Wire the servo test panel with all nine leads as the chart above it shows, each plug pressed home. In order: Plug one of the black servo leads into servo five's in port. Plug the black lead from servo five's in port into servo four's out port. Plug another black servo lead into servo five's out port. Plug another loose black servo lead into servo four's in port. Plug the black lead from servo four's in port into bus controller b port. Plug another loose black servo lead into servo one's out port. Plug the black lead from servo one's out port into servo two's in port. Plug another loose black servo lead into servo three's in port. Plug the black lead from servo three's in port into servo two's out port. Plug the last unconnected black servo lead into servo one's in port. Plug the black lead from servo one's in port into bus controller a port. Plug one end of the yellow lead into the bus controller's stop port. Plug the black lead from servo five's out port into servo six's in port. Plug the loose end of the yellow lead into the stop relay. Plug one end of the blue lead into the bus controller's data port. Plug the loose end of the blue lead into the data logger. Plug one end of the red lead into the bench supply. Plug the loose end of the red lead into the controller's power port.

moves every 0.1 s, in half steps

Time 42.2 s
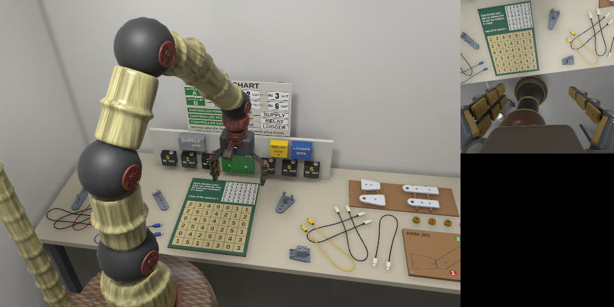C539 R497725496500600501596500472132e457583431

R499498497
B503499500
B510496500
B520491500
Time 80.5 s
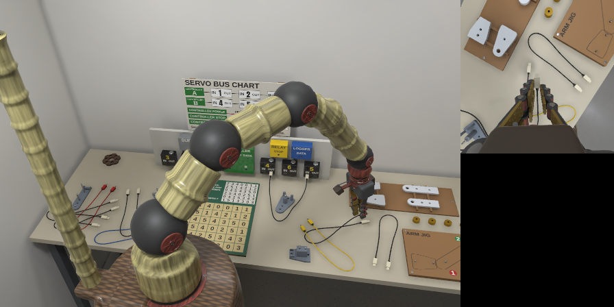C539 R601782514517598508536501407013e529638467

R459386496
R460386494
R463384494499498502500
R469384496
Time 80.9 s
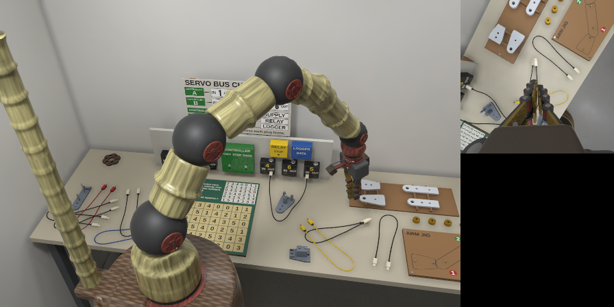C539 R593759513517598508537501407000e519619462

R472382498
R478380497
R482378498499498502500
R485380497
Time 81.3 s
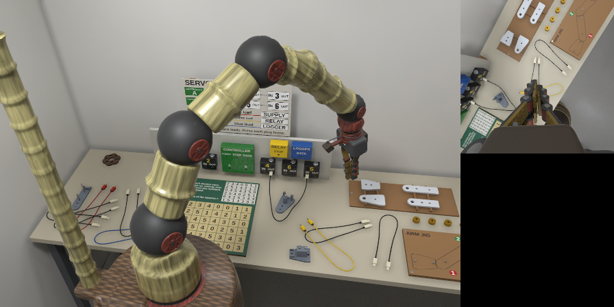C539 R588736513517598508538501407000e509605456

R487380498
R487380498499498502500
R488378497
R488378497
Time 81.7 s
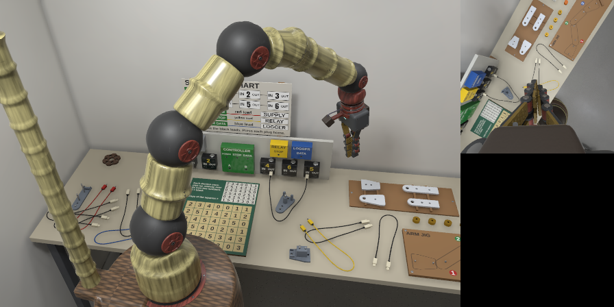C539 R586715512516598508539501408000e500594450

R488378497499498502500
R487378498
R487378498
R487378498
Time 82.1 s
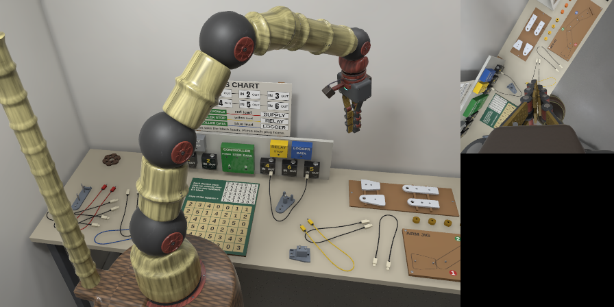C539 R584687512516598508540501408000e493587445

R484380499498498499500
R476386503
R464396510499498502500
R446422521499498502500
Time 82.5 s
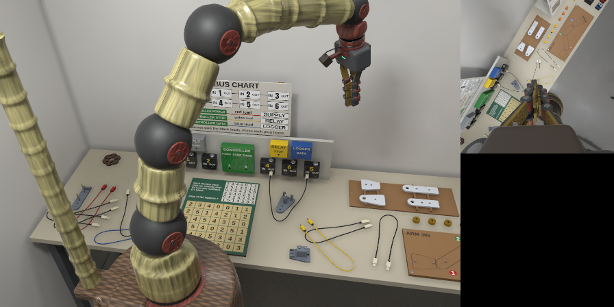C539 R579665513516598508541500409000e487582442

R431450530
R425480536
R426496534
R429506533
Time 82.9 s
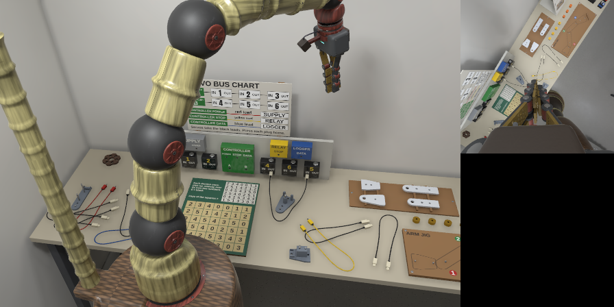C539 R567659519516598507541500409000e479580441

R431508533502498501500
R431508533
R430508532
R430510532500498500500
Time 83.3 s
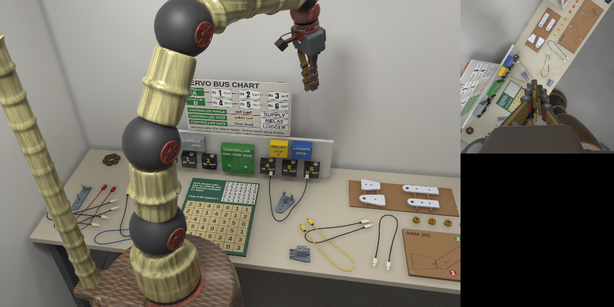C539 R551661527516598508542500409000e474578441

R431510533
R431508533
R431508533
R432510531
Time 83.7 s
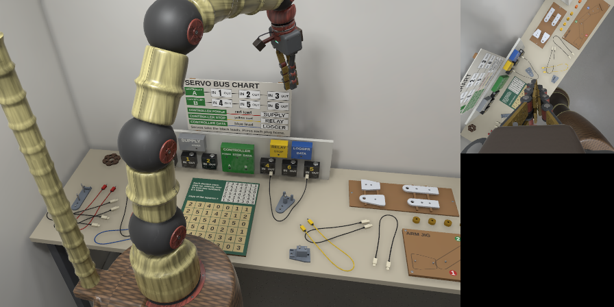C539 R537664535516598507543500410000e469578442

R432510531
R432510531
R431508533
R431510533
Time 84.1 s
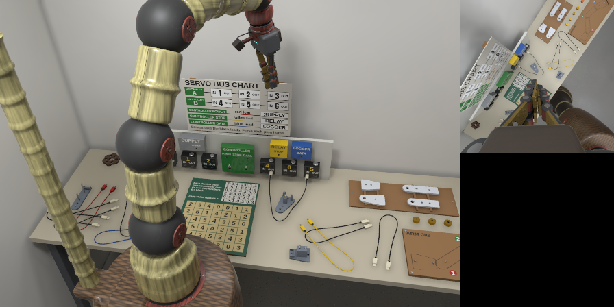C539 R523667542516598507543500410000e466578444

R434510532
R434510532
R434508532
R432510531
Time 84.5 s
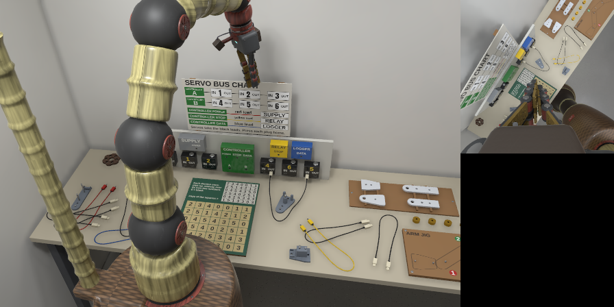C539 R509669550516598507543500410000e463579448

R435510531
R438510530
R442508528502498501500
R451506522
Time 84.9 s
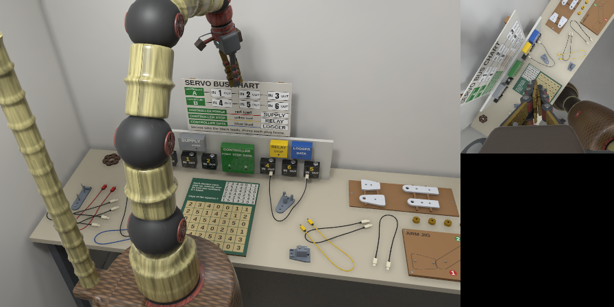C539 R496672557516598507543500410000e460580452

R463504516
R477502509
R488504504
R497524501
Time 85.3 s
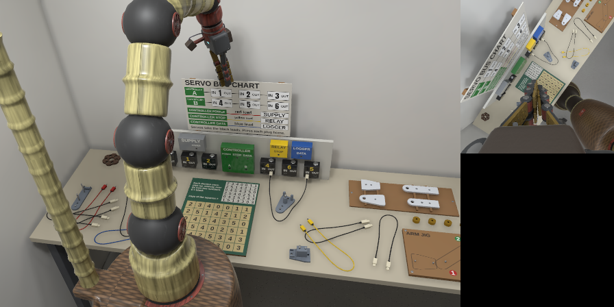C539 R490673560516598508543500410000e458581453

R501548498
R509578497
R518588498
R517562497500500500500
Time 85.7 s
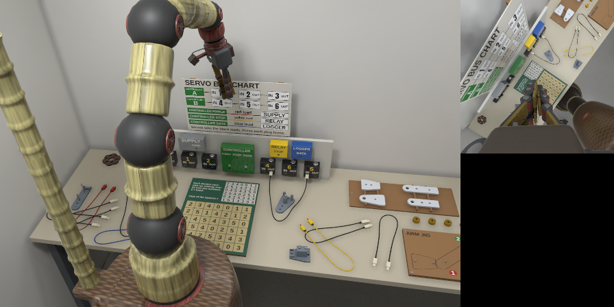C539 R490686560516598508543500410000e459584458

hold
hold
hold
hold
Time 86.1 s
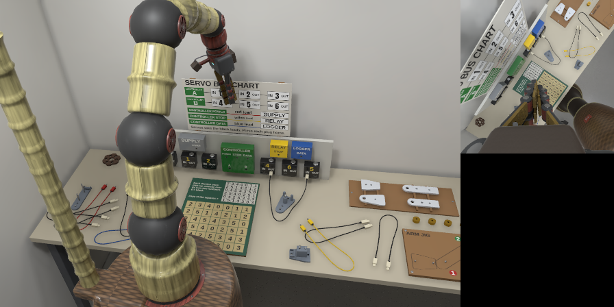C539 R492691560516598508543500410000e460584458

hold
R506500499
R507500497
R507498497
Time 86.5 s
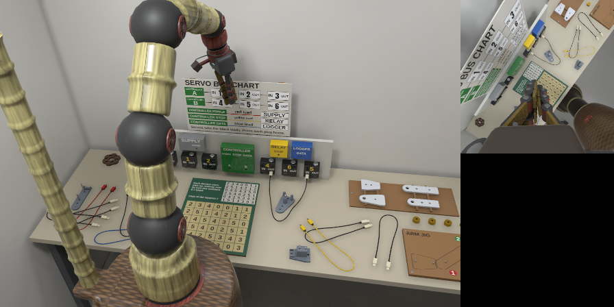C539 R492691560516598508543500410000e460584459

hold
hold
hold
R527534499
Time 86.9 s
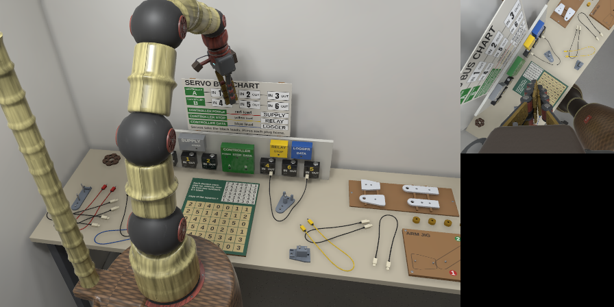C539 R493691560516598508543500410000e460584459

R556568500
R580582499
R593568503
R597560501502494501500
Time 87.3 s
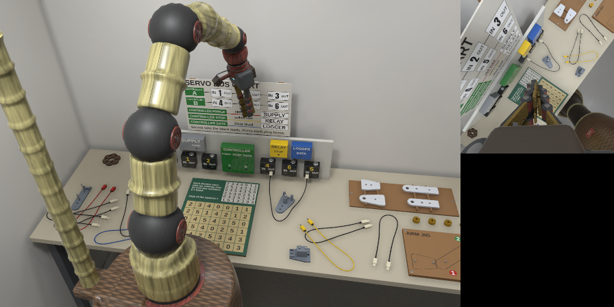C539 R507706561515599507543500410000e467590466

R593558498500486500500
R592560500501478498500
R590566503501470498500
R586572506501466498500
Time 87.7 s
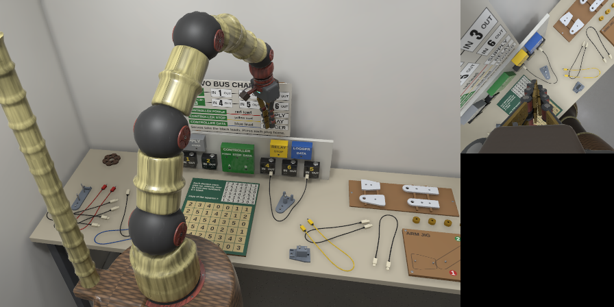C539 R528721562513599509559500419000e478598473

R580576507503464499500
R576578506503462499500
R573578507504460498500
R570578507502460497500
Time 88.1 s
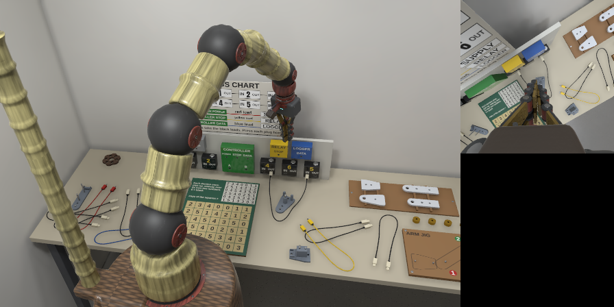C539 R544738564510599514578500438000e490608479

R568578508501460498500
R566582506501462498500
R563588504503462499500
R557594502503462499500
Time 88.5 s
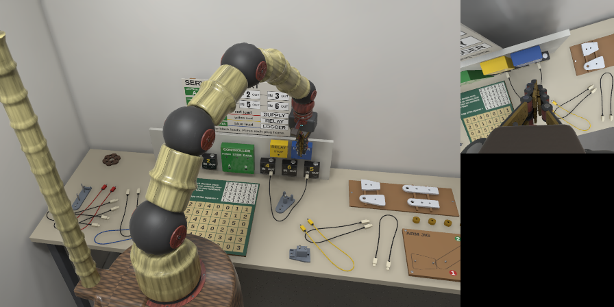C539 R558756566506599516592501461000e502623485

R553594500504466498500
R546596500502472497500
R540596498501478498500
R529592500501486498500
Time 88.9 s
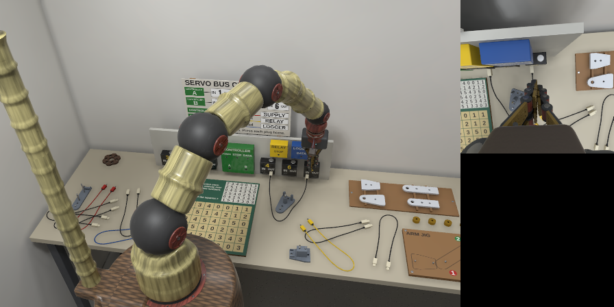C539 R567777566503599517598501479000e512640490

R525584503
R517572507
R512560508
R504546508
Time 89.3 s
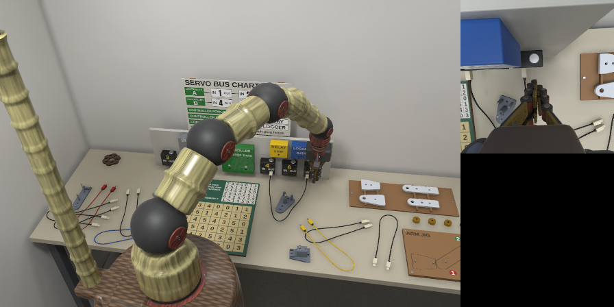C539 R571792568503598517598500480000e516655493

R500534507
R498520506
R499512504
hold
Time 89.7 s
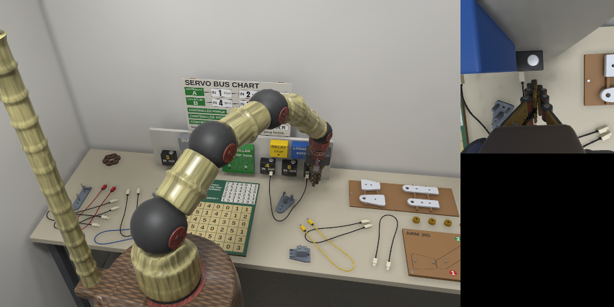C539 R572797569504598518598500480000e517661494

hold
hold
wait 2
R495496497
R492494497
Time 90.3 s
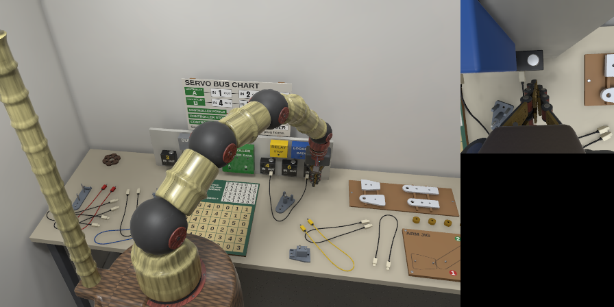C539 R571797569504598518598500480000e517661494

hold
hold
hold
R509478484500500500521
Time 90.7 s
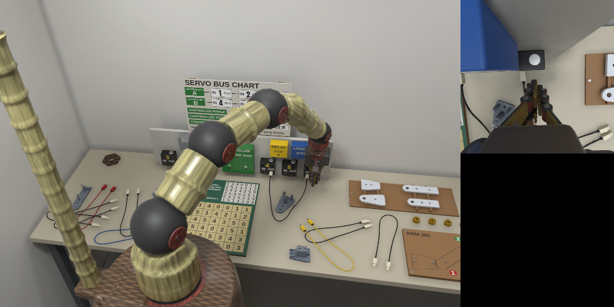C539 R571796569504598518598500480000e517660494

R517462468500502500500
R531456448500514500500
R535470434500528500500
R539482432500536500500
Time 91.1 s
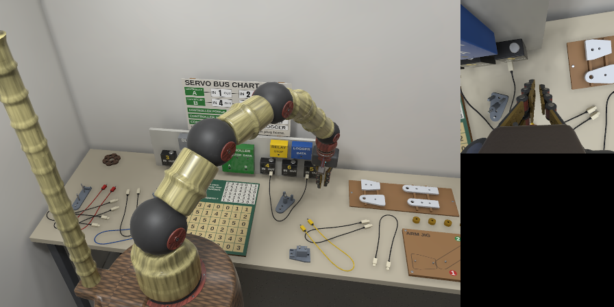C539 R578790558506598518595500468013e519652488

R535490439500538500500
R532494442500538500500
R531496444499538502500
R532494447498538499500
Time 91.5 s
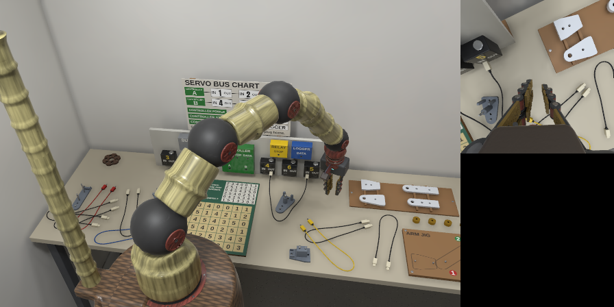C539 R585789546510598516582501443021e523648483

R530496445498538499500
R529496447498538499500
R531494448500538500500
R530498445500538500500
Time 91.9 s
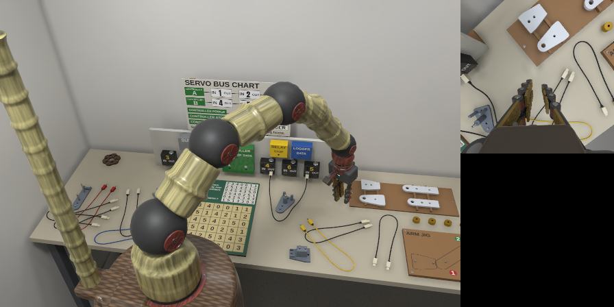C539 R592789536514598512563501423021e525647478

R531500444500538500500
R532504442498538499500
R532510442498538499500
R530518445500534500500
